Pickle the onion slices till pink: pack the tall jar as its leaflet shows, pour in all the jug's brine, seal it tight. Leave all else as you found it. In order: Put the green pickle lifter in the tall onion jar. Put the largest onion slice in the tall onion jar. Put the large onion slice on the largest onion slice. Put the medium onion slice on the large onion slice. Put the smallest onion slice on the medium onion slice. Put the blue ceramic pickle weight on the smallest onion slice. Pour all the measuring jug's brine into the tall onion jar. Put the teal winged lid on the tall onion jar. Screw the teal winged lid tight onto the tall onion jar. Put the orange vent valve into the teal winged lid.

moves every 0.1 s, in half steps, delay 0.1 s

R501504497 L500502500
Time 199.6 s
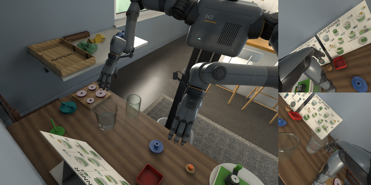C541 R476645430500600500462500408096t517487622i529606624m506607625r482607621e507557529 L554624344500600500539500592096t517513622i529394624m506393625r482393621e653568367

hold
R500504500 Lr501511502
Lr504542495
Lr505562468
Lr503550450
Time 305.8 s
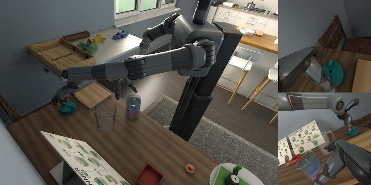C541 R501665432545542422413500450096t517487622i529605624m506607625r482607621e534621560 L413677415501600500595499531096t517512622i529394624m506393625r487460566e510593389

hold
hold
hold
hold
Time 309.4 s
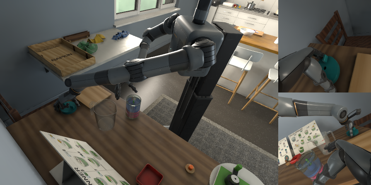C541 R501665432545542422413500450096t517487622i529605624m506607625r482607621e534621560 L413688415500600500595500532096t517512622i529394624m506393625r487460566e511601397

hold
hold
hold
hold
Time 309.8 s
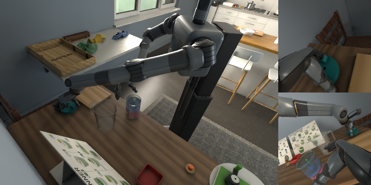C541 R501665432545542422413500450096t517487622i529605624m506607625r482607621e534621560 L413688415500600500595500532096t517512622i529394624m506393625r487460566e511601397

hold
hold
hold
hold
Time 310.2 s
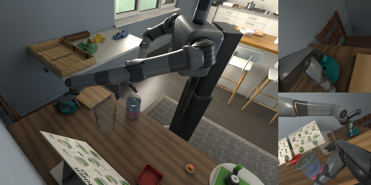C541 R501665432545542422413500450096t517487622i529605624m506607625r482607621e534621560 L413688415500600500595500532096t517512622i529394624m506393625r487460566e511601397

hold
Lt500496501i500503501m500505500
Li500504501
Li500504501m500504500
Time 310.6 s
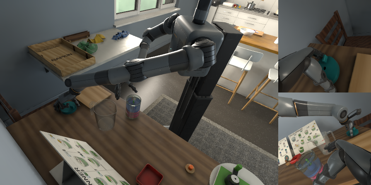C541 R501665432545542422413500450096t517487622i529605624m506607625r482607621e534621560 L413688415500600500595500532096t517511622i529395624m506394625r487460566e511601397

Lt499494501i499506501m500504500
Lt499493501i500505500m500504500
Lt500496501i500502500m500504500
Lm500501500
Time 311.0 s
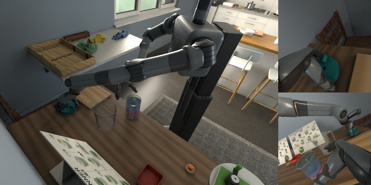C541 R501665432545542422413500450096t517487622i529605624m506607625r482607621e534621560 L413688415500600500595500532089t517506623i528401625m506400625r487460566e511601397

Lt501484502i500507501m500507500r500500498
Lt501470501i499514502m500513500r500500497
Lt501464500i499518502m500517500r500500497
Lm500518500r500500497
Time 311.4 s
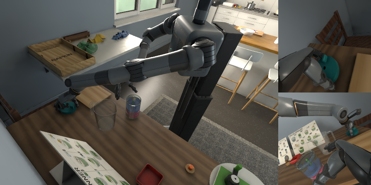C541 R501665432545542422413500450096t517487622i529605624m506607625r482607621e534621560 L413688415500600500595500532086t517503624i528401625m506400625r487460565e511601397

Lt502466499i499519502m500519499r500500497
Lr500500497
Lr500500497
hold
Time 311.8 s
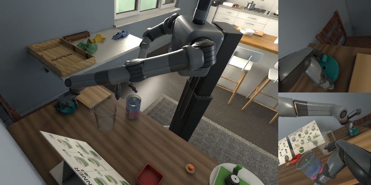C541 R501665432545542422413500450096t517487622i529605624m506607625r482607621e534621560 L413688415500600500595500532085t516503624i528402625m506401624r487460561e511601397

Lr500499498
hold
hold
Lt503466500r500499499
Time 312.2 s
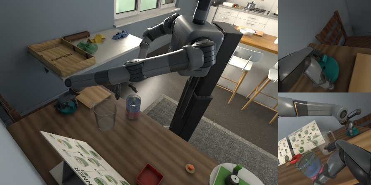C541 R501665432545542422413500450096t517487622i529605624m506607625r482607621e534621560 L413688415500600500595500532085t516503624i528402625m506401624r487459558e511601397

hold
hold
hold
hold
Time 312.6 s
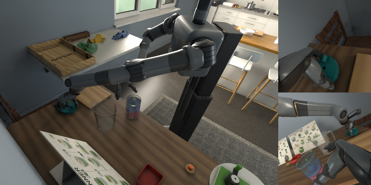C541 R501665432545542422413500450096t517487622i529605624m506607625r482607621e534621560 L413688415500600500595500532085t516503624i528402625m506401624r487458557e511601397

hold
hold
hold
Lt504465500m500518500r500499499
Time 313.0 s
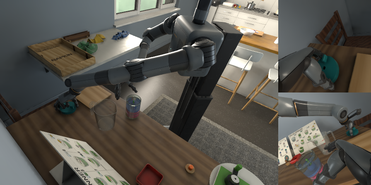C541 R501665432545542422413500450096t517487622i529605624m506607625r482607621e534621560 L413688415500600500595500532085t516503624i528402625m506401624r487458557e511601397

hold
hold
hold
hold
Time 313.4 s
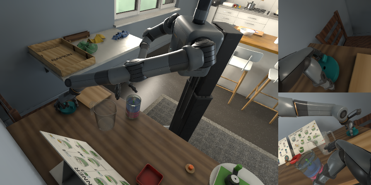C541 R501665432545542422413500450096t517487622i529605624m506607625r482607621e534621560 L413688415500600500595500532085t517503624i528402625m506401625r486457556e511601397

L496498500
L497488499
L500462500500496500500
L507440501500492500500
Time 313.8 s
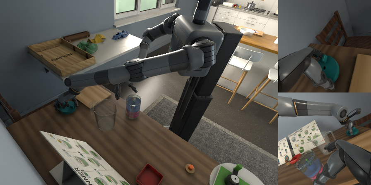C541 R501665432545542422413500450096t517487622i529605624m506607625r482607621e534621560 L413687415500600500595500533085t517503624i528402625m506401625r486457556e511600396

L520434499500480500500
L533444500500468500500
L538452500500464500500
L538458500499462498500
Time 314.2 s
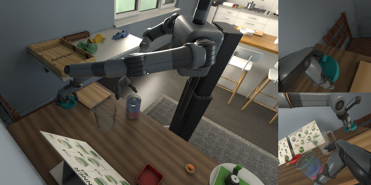C541 R501665432545542422413500450096t517487622i529605624m506607625r482607621e534621560 L417674415499600500589501546085t517503624i528402625m506401625r486457556e509588387

L538460500501462497500
L538460500501462497500
L538462500499462498500
L538462500499462498500
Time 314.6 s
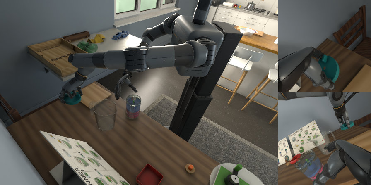C541 R501665432545542422413500450096t517487622i529605624m506607625r482607621e534621560 L425665414499600501573501569085t517503624i528402625m506401625r486457556e509579385

L538460500499462498500
L538460500499462498500
L538462500501462497500
L538462500501462497500
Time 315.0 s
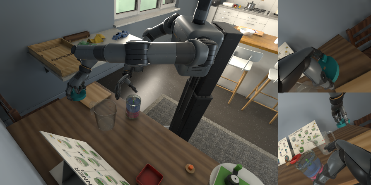C541 R501665432545542422413500450096t517487622i529605624m506607625r482607621e534621560 L433656414499600500551501586085t517503624i528402625m506401625r486457556e509574384

L538462500500462500500
L540466501500462500500
L544476499501462497500
L548486499501462497500
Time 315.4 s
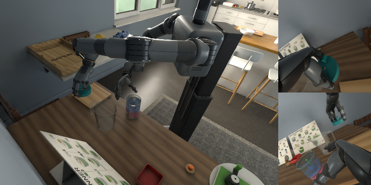C541 R501665432545542422413500450096t517487622i529605624m506607625r482607621e534621560 L441647414498600500525500597085t517503624i528402625m506401625r486457556e510570383

L553496499501462497500
L555502500499462498500
L557504499499462498500t502465500
L555504500501462497500
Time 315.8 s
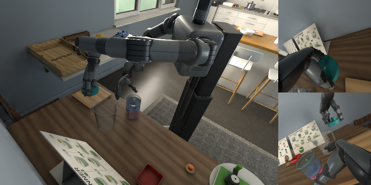C541 R501665432545542422413500450096t517487622i529605624m506607625r482607621e534621560 L452645414499600500497500600085t517503624i528402625m506401625r486457556e510569381

L555504498502462499500e507488483
L555502500502462499500e506474490
L555502498499462498500e509464491
L555502500499462498500e508472489
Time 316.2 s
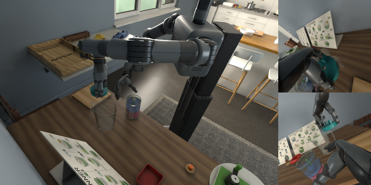C541 R501665432545542422413500450096t517487622i529605624m506607625r482607621e534621560 L464645413498600500469499595085t517503624i528402625m506401625r486457556e512568378

L555502500501462497500
L556504498501462497500
L556504498502462499500
L555504498502462499500
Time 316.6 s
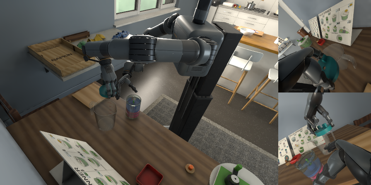C541 R501665432545542422413500450096t517487622i529605624m506607625r482607621e534621560 L476645413499600500444500583085t517503624i528402625m506401625r486457556e513566375

L555504498501464497500
L555502498501464497500
L555502498500462500500
L555504498500462500500
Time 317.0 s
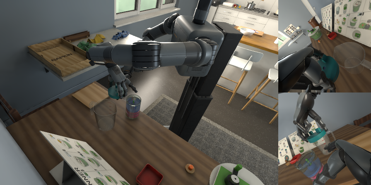C541 R501665432545542422413500450096t517487622i529605624m506607625r482607621e534621560 L488645413499600500423499564085t517503624i528402625m506401625r486457556e517567368

L555504498502462499500
L555502498501462497500
L555502498501464497500
L550504498502466499500
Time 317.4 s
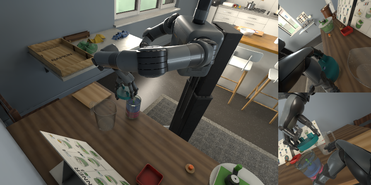C541 R501665432545542422413500450096t517487622i529605624m506607625r482607621e534621560 L500646413499600500408499540085t517503624i528402625m506401625r486457556e522568360

L544512499502470499500
L535520499502476499500
L523530498500484500500
L513534498499492498500t501466500i499519502e506500493
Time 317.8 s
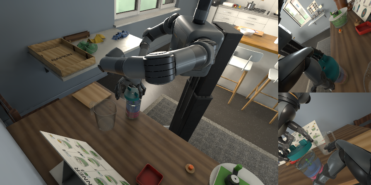C541 R501665432545542422413500450096t517487622i529605624m506607625r482607621e534621560 L510648412499600500402499518085t517503624i528402625m506401625r486457556e527570354

L504522500e500494500
L501508502500498500500
hold
hold
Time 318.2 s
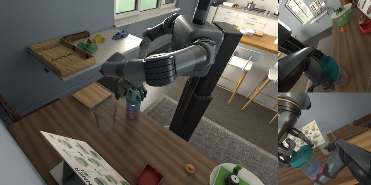C541 R500665432545542422413500450096t517487622i529605624m506607625r482607621e534621560 L511652412499600500401499514085t515503624i528402625m506401625r486457556e527571353

hold
hold
L500502500t504466500i499518502
L503502501
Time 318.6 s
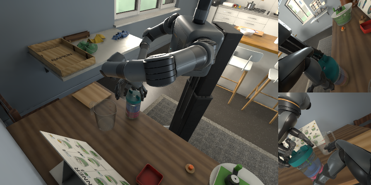C541 R501665432545542422413500450096t517487622i529605624m506607625r482607621e534621560 L512652412499600500401499514085t515503624i528402625m506401625r486457556e527571353

hold
hold
hold
hold
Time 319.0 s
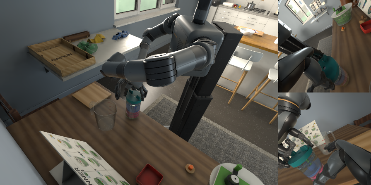C541 R501665432545542422413500450096t517487622i529605624m506607625r482607621e534621560 L512652412499600500401499514085t517503624i528402625m506401625r486457556e527571353

hold
hold
hold
hold
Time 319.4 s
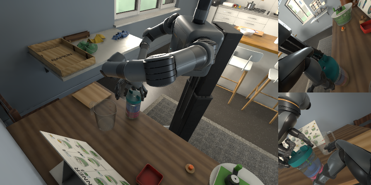C541 R501665432545542422413500450096t517487622i529605624m506607625r482607621e534621560 L512652412499600500401499514085t517503624i528402625m506401625r486457556e527571353

hold
hold
hold
hold
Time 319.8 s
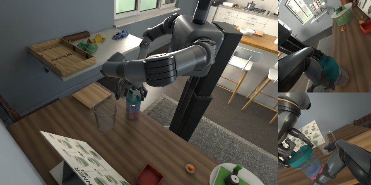C541 R501665432545542422413500450096t517487622i529605624m506607625r482607621e534621560 L512652412499600500401499514085t517503624i528402625m506401625r486457556e527571353

hold
hold
hold
hold
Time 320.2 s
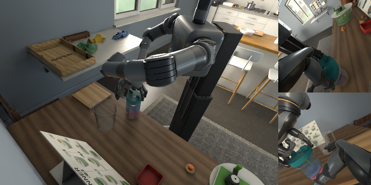C541 R501665432545542422413500450096t517487622i529605624m506607625r482607621e534621560 L512652412499600500401499514085t517503624i528402625m506401625r486457556e527571353

hold
hold
hold
hold
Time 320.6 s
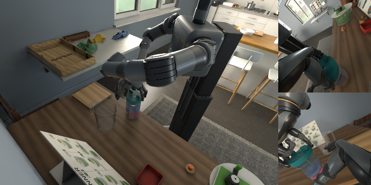C541 R501665432545542422413500450096t517487622i529605624m506607625r482607621e534621560 L512652412499600500401499514085t517503624i528402625m506401625r486457556e527571353

hold
hold
hold
hold
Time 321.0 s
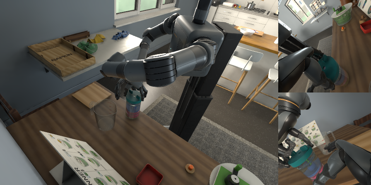C541 R501665432545542422413500450096t517487622i529605624m506607625r482607621e534621560 L512652412499600500401499514085t517503624i528402625m506401625r486457556e527571353

hold
hold
hold
hold
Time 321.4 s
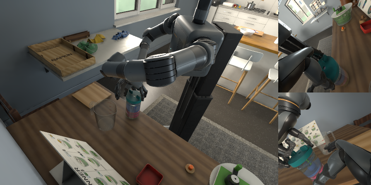C541 R501665432545542422413500450096t517487622i529605624m506607625r482607621e534621560 L512652412499600500401499514085t517503624i528402625m506401625r486457556e527571353

hold
hold
hold
hold
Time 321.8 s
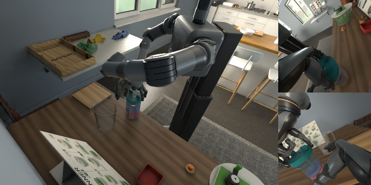C541 R501665432545542422413500450096t517487622i529605624m506607625r482607621e534621560 L512652412499600500401499514085t517503624i528402625m506401625r486457556e527571353

hold
hold
hold
hold
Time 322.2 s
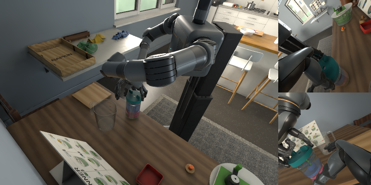C541 R501665432545542422413500450096t517487622i529605624m506607625r482607621e534621560 L512652412499600500401499514085t517503624i528402625m506401625r486457556e527571353

hold
hold
hold
hold
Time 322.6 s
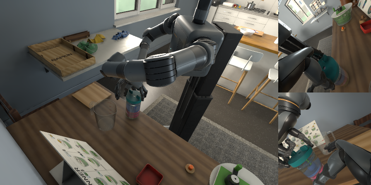C541 R501665432545542422413500450096t517487622i529605624m506607625r482607621e534621560 L512652412499600500401499514085t517503624i528402625m506401625r486457556e527571353

hold
hold
hold
hold
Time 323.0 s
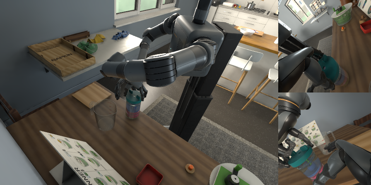C541 R501665432545542422413500450096t517487622i529605624m506607625r482607621e534621560 L512652412499600500401499514085t517503624i528402625m506401625r486457556e527571353

hold
hold
hold
hold
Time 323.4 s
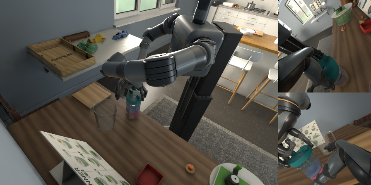C541 R501665432545542422413500450096t517487622i529605624m506607625r482607621e534621560 L512652412499600500401499514085t517503624i528402625m506401625r486457556e527571353

hold
hold
hold
hold
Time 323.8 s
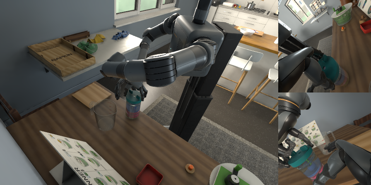C541 R501665432545542422413500450096t517487622i529605624m506607625r482607621e534621560 L512652412499600500401499514085t517503624i528402625m506401625r486457556e527571353

hold
hold
hold
hold
